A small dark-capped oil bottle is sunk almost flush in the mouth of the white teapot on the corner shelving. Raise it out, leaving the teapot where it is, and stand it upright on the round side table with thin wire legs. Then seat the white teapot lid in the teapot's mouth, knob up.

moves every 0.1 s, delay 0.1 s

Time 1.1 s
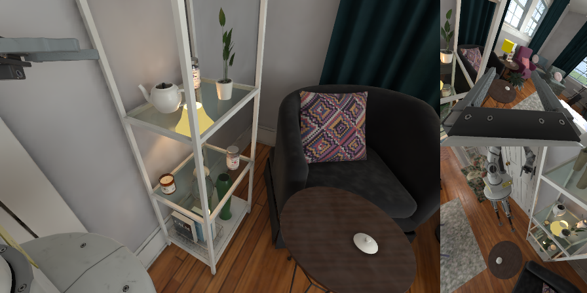C537 R443521349597507523524465409080e399441297

hold
R500502500
R500508500e500508500
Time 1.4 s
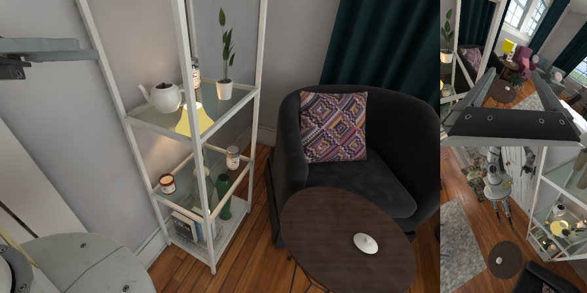C537 R443521349597507523524465409080e399441297

R500516500e501517500
R500523500e500523500
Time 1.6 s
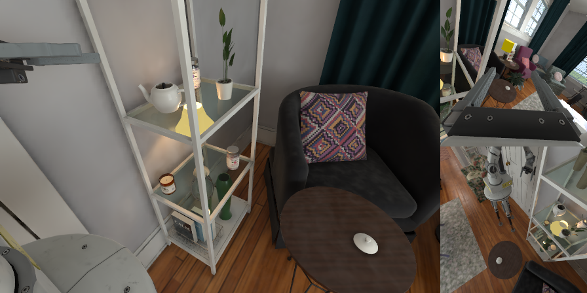C537 R443523349597507523524465409080e399443298

R500527500e497525502
R500525500e497524502
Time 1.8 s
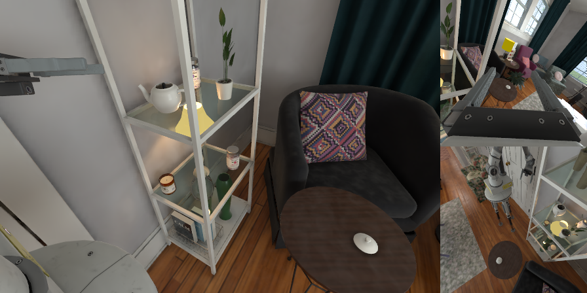C537 R443529349597507523524465409080e399448298

R500522500e500521501
R500520500e501520500
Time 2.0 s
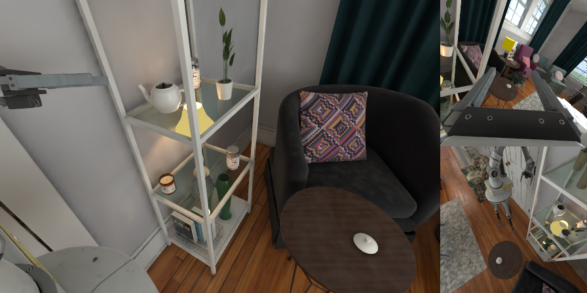C537 R443534349597507523524465409080e398453298

R500521500e500521500
R500520500e500520499
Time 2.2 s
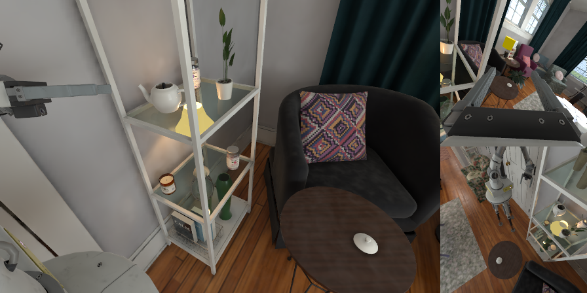C537 R443539349597507523524465409080e398457298

R500518500e501519499
R500514500e504516497
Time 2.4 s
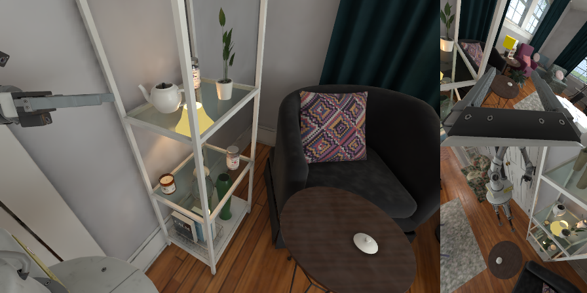C537 R443543349597507523524465409080e398462298

Re504509497
hold
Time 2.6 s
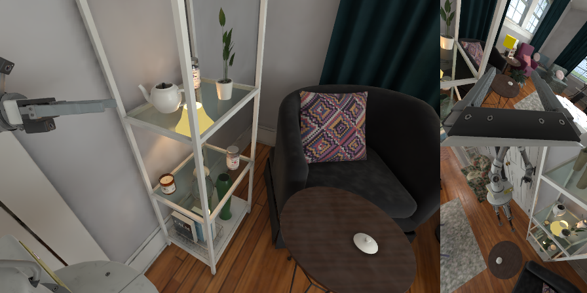C537 R443546349597507523524465409080e399466298

hold
hold
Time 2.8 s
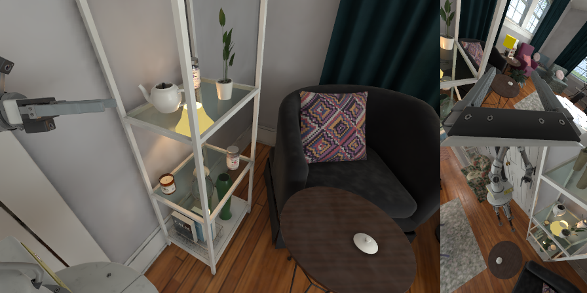C537 R443545349597507523524465409080e400466297

R500501500
R501501501500500500460
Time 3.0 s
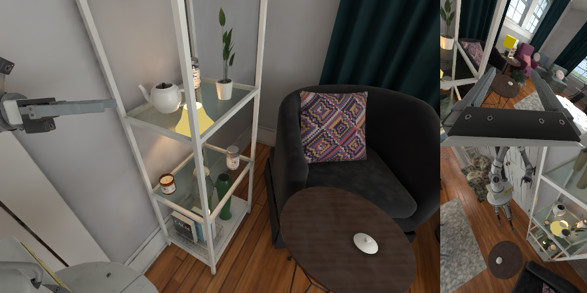C537 R443546349597507523524465409080e399466297

R502503504500498503460
R505505507500495506460
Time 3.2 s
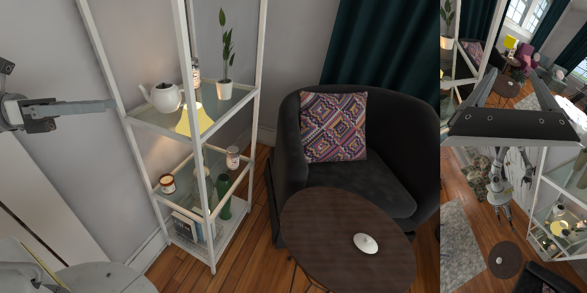C537 R444546349597507523524465410065e399466297

R508508512500492509472
R510509516500489512500
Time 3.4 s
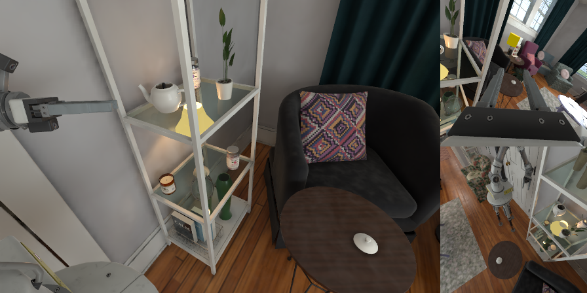C537 R445547351595513528530467411036e401465297

R511509518499488513500
R511509518498488513500
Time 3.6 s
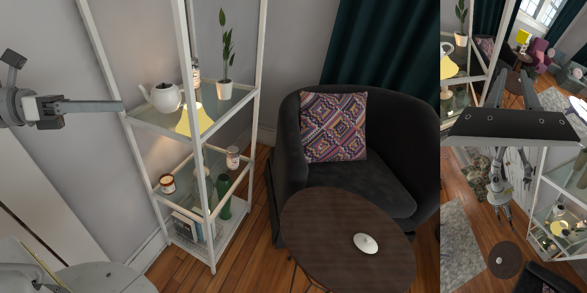C537 R448549355591521536541471414030e406462295

R509510520498487513500
R509509521498486513500
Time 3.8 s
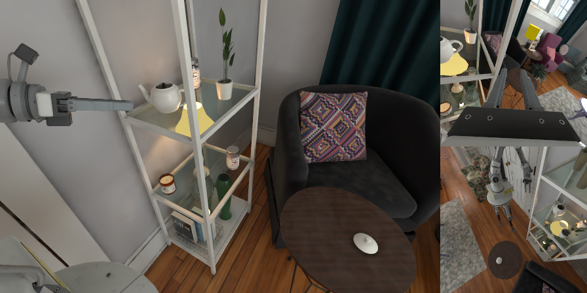C537 R450551359585530543551474418030e411459293

R509509521498486513500
R508508522498487512500
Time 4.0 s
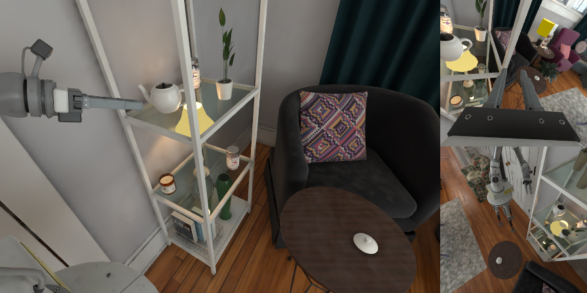C537 R452553363577538551562479424030e417456290

R507508524497486511500
R506507525497486511500
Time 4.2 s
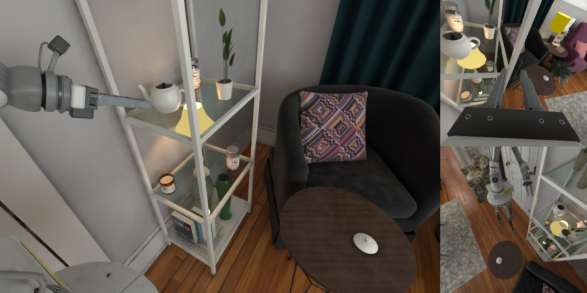C537 R454555368568545558570483431030e422454288

R503506528497486511500
R499505532497485511500
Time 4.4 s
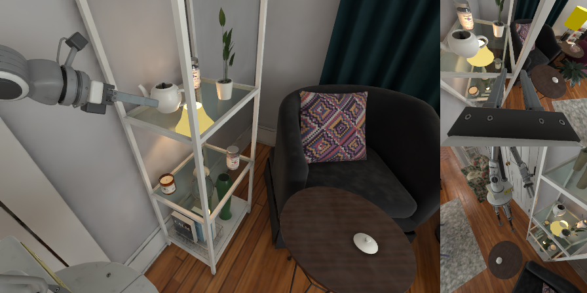C537 R456556374557552563578488439030e426453287

R493504538498486509500
R486502543499488507500
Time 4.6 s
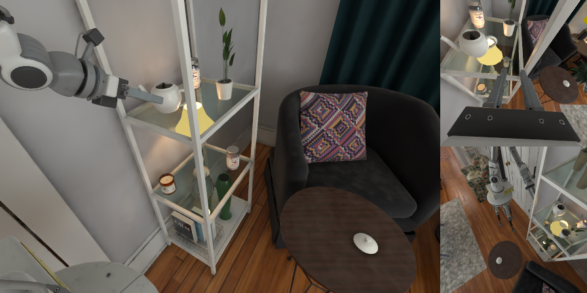C537 R456558381546557568585494448030e429452287

R481501547500489505500
R479500549502490503500
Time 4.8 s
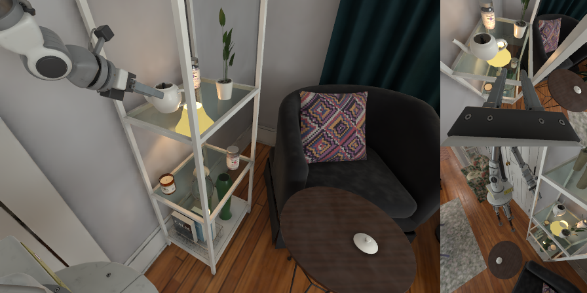C537 R452558391538559571589497455030e429453291

R479501550502491501500e487514529
R478502550502492501500
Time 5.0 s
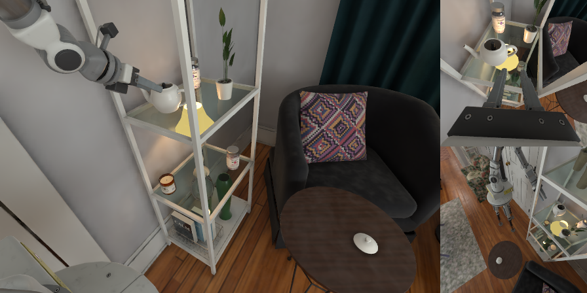C537 R449558402531559574592499462030e428456297

R480501544502493500500
R484501536502494500500
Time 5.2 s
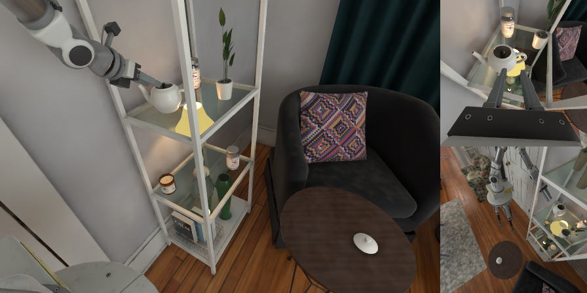C537 R445559413527559576594500467030e425459303

R488500525501496500500
R492500515501497500500
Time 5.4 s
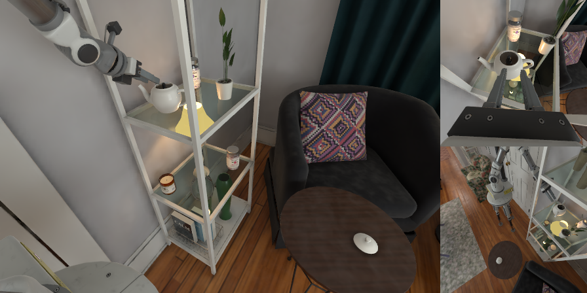C537 R442559420524558578596500471030e424462308

R495499507
R499499504
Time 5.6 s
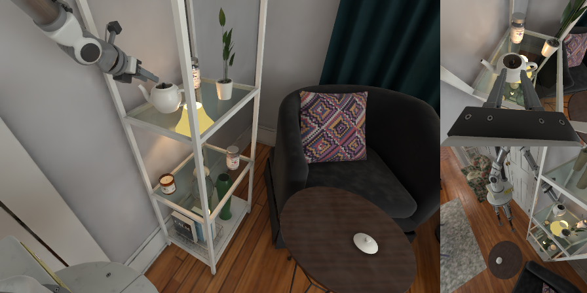C537 R441559422523557579596500472030e424463310

hold
hold
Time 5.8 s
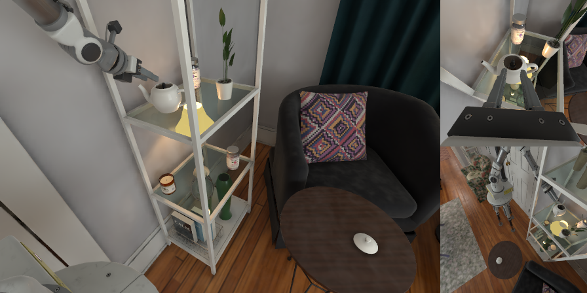C537 R441559423523557579596500472030e424464311

hold
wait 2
R502505510
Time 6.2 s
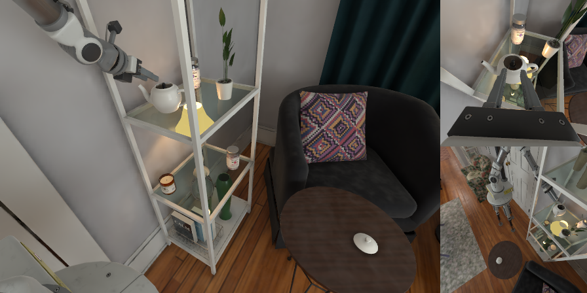C537 R441559423523557579596500472030e424464311

R504509522
R506514529
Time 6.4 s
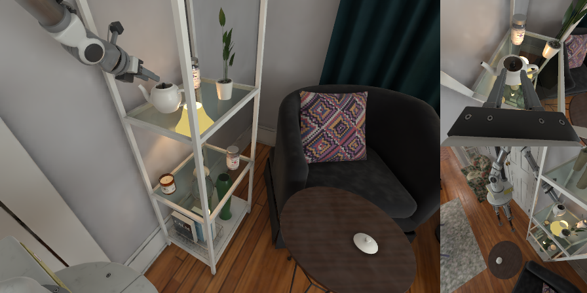C537 R441560426523557579596500472030e424465312

R506515530500500501500
R505516526
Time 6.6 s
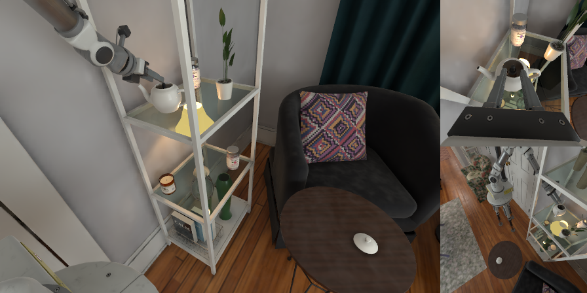C537 R443563432523557579596500472030e424468317

R504515520
R503513513
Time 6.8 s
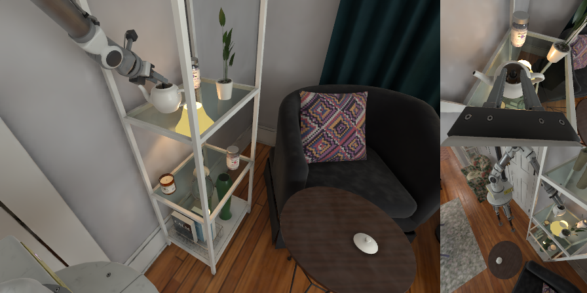C537 R444567437523558578596500472030e425473322

R502511509
R501506505
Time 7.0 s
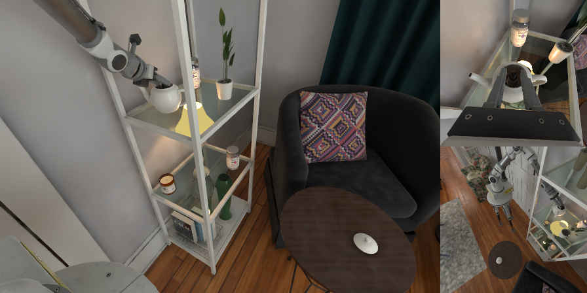C537 R445570440522558579596500472030e426475326

hold
R500500499
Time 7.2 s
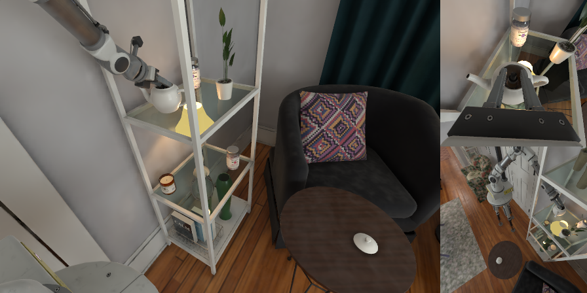C537 R445571441522558579596500472030e426477327

hold
R500500500500500500470
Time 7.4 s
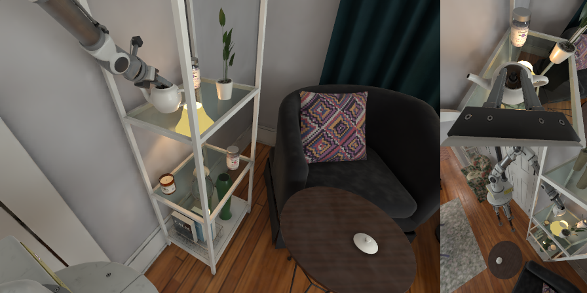C537 R445571441522557579596500472030e426477327

hold
hold
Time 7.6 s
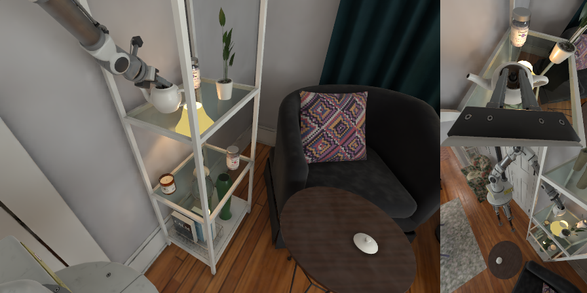C537 R445571441522557579596500472020e426477327

hold
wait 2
R500490500
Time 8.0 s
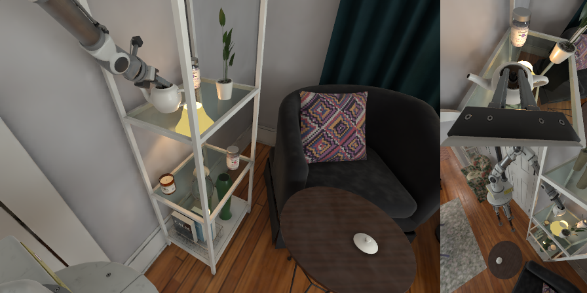C537 R445571441522557579596501472020e426477327

R500478500
R500464500
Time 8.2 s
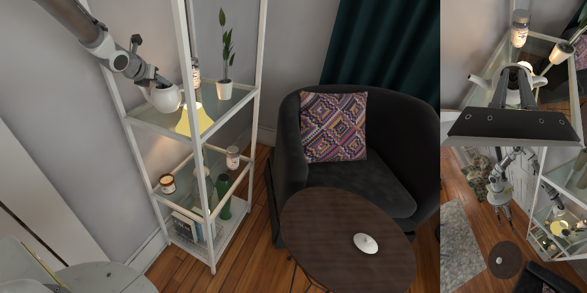C537 R445568441522558579596501472020e426476326

R501456500
R500455500500501499500
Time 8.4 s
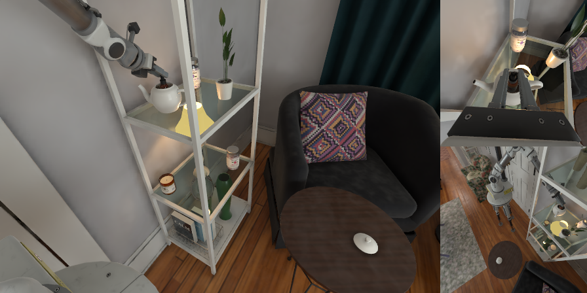C537 R445560441522558579596501472020e423473323

R500462498501501497500
R501472493502502495500
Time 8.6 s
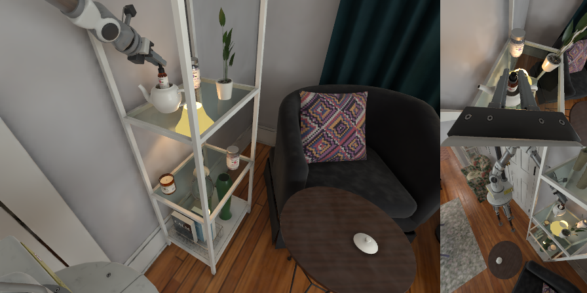C537 R445550440523558578596500472020e414473318

R506482488502503494500
R503491491
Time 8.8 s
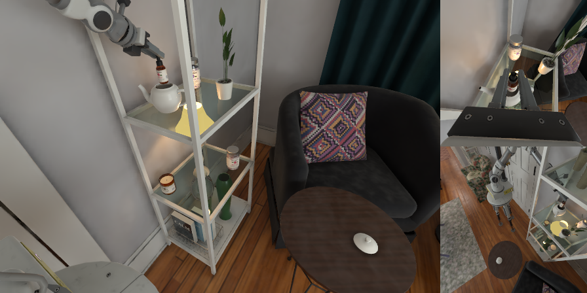C537 R446545438526556579596496471020e407473315

hold
R502500500500501500500
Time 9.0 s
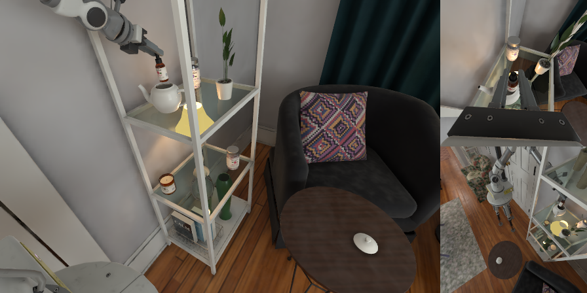C537 R446543437528555579595494470020e403473313

hold
hold
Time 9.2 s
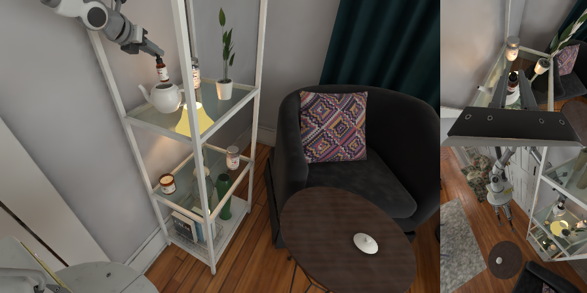C537 R446543437529555579595494469020e403474313

R503498489501501498500
R506497475501502496500
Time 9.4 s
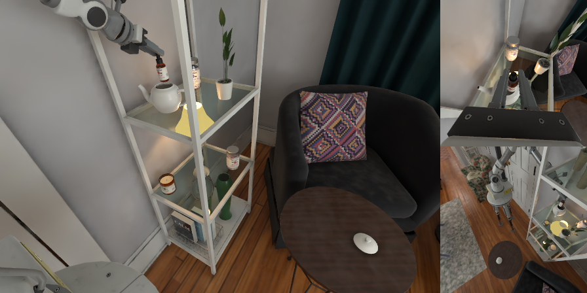C537 R447543436529554579595494469020e402474313

R510499462501503496500
R514504454500503497500e511477471
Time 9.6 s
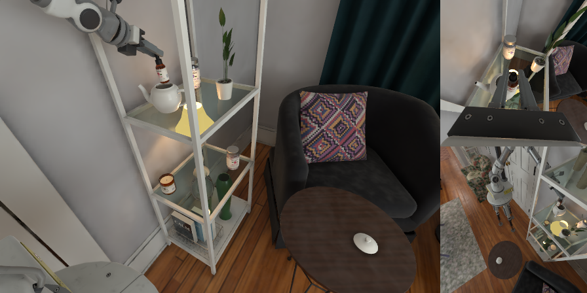C537 R448542430532553579594491467020e403471309

R515509450499504498500e514478471
R514513449498504499500e518480474
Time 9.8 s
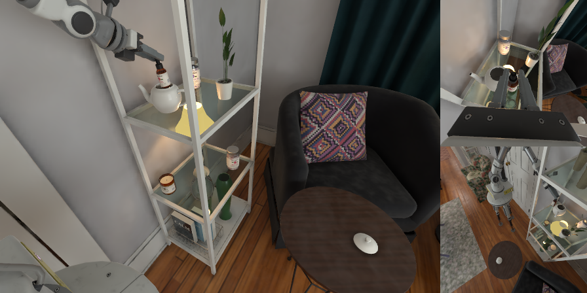C537 R450544419535552578593490465020e406465302

R516519449498505501500e518483478
R516522450498505502500
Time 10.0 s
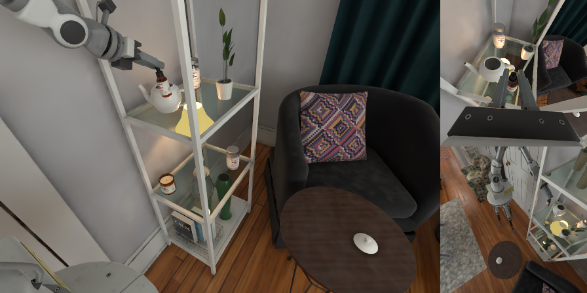C537 R453547408538553576592489462020e410461296

R517526452497507502500
R518529456497509503500
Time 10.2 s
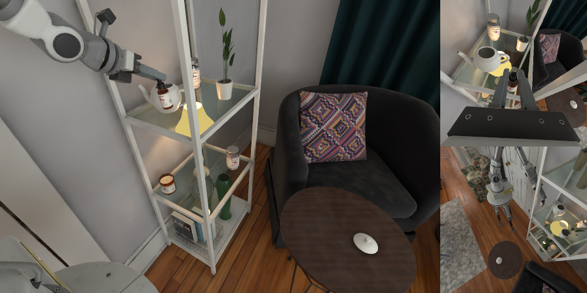C537 R456552397540554574591490459020e414457292

R520532459498510503500
R524534461498511503500
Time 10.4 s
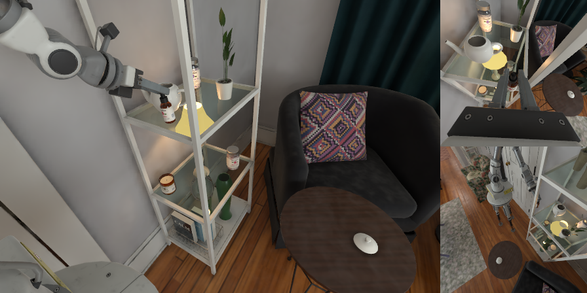C537 R459558387543557570588491453020e416456290

R527536466498512504500
R530537471498513504500e494513526
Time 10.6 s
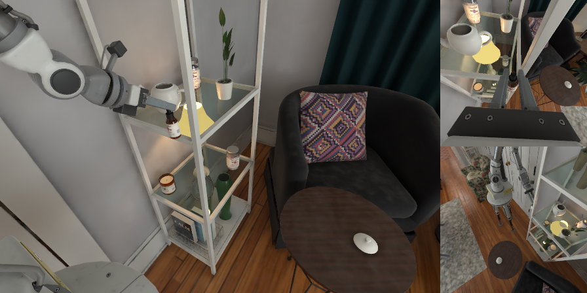C537 R464566379548558566584493446020e417457292

R536537477499514503500e493519535
R540535482500515502500
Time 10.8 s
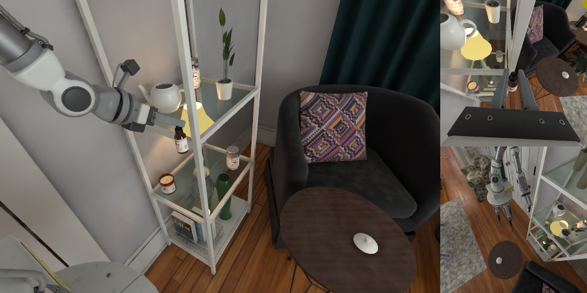C537 R471574373552560560578495438020e416459298

R544533487501515501500
R546530492502514500500
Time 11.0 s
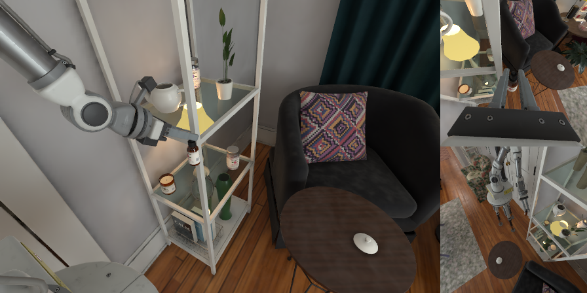C537 R480581369558561554570496429020e416464307

R548529495502513499500
R548527497502513499500e513532540
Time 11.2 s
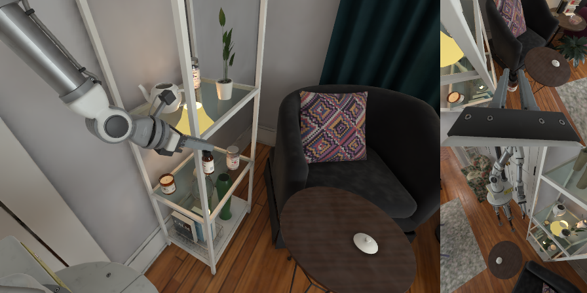C537 R490588367564560549563497422020e418470317

R548525498501512499500e515533537
R548525500501511498500e519533534
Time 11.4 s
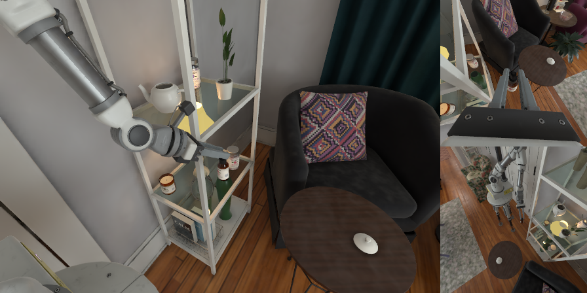C537 R501594366569558543555497416020e422477326

R548525500502511498500e523534532
R548525501502510499500e525534528
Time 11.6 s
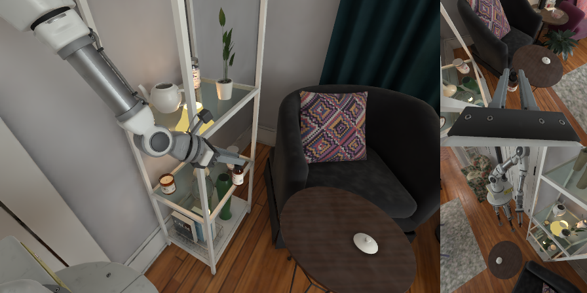C537 R511599366573557538548497412020e426484333

R548525501501509499500
R549527500501508499500
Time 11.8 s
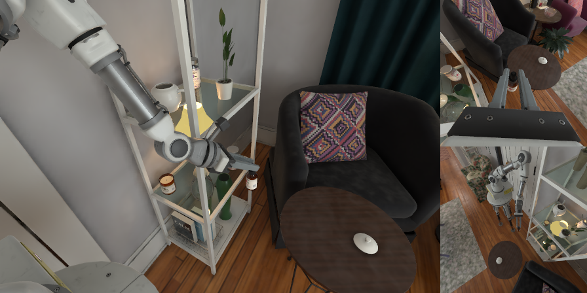C537 R522605366576556533541498409020e432492340

R546526500501507499500
R546526499501507499500
